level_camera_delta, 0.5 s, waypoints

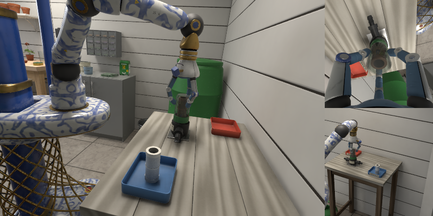R 88 174 599, 0 100 0, -50 0 87, 47, tips 0 -30 146, 26 16 146, -29 17 146. Camera 1150, 2 32 95, 100 -7 0

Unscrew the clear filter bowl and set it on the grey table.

R502499501500379500485t500530486i467479479m536479479
